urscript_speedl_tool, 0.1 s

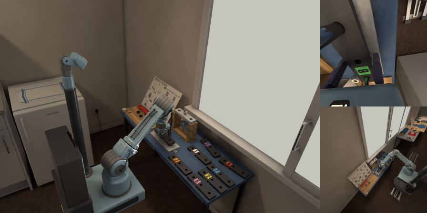R 39 1051 1358, 1 100 -1, -83 0 -55, 64. Base. Camera 1108, 2 50 86, 100 -3 0

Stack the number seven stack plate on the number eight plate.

speedl(in_tool([0.104, 0.105, -0.146, 0.03, 0.46, -0.33]), a=5)
rq_move(29)
set_base([0.000, 0.000, 0.00])
